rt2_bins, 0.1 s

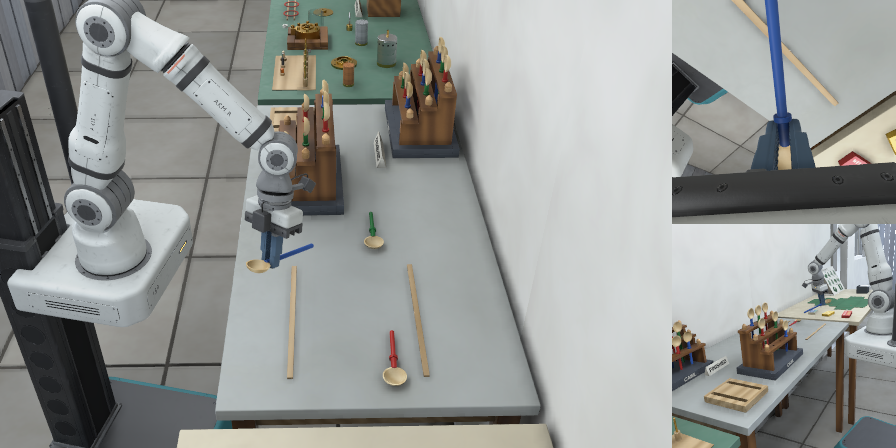R 443 -53 1028, -5 -24 -97, 90 -44 6, 11. Base. Camera 812 -1125 1969, -17 78 -60, 98 22 0

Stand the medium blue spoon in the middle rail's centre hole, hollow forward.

0 126 139 136 124 129 142 255 128 128 128
